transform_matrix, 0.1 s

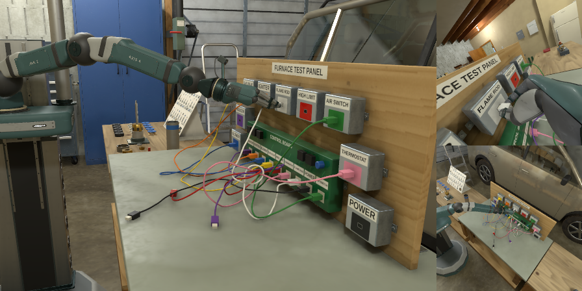R 553 753 253, -6 93 -37, 100 6 0, 2, tips 16 36 124, 15 62 126, 7 44 63. Base. Camera 1499 285 395, -92 30 -24, 31 95 0
matrix: -0.028 0.998 -0.057 0.553 0.368 0.063 0.928 0.753 0.929 0.004 -0.369 0.253; gripper: 0.002; thumb: 0.016 0.036 0.124; index: 0.015 0.062 0.126; middle: 0.007 0.044 0.063
base: 0.000 0.000 0.000

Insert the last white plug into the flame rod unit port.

matrix: -0.027 0.997 -0.066 0.544 0.370 0.071 0.926 0.760 0.929 0.000 -0.371 0.254; gripper: 0.000; thumb: 0.021 0.074 0.103; index: 0.025 0.017 0.098; middle: 0.007 0.045 0.063
